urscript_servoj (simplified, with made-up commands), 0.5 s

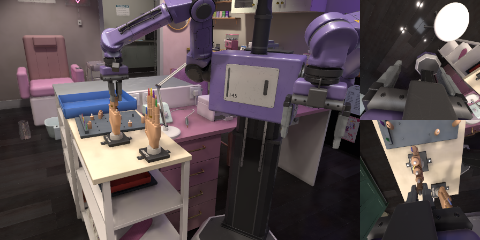R joints 153 -17 -47 114 55 -75 84, 393 -437 197, 0 0 -100, -86 51 0, 16. L joints 151 36 34 96 -16 -95 60, 504 248 244, 0 0 -100, 0 -100 0, 94. Torso joints 734. Base. Camera 1115 268 475, -81 -47 -35, -51 86 2
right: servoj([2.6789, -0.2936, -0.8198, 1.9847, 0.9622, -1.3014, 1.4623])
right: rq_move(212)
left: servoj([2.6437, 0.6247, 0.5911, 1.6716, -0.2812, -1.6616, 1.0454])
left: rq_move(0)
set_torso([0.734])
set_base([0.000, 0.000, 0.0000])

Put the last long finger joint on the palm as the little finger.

right: servoj([2.6426, -0.2746, -0.7986, 2.0174, 0.9687, -1.2154, 1.4088])
right: rq_move(255)
left: servoj([2.6414, 0.6218, 0.5921, 1.6689, -0.2801, -1.6618, 1.0455])
set_base([0.000, 0.000, -0.0002])
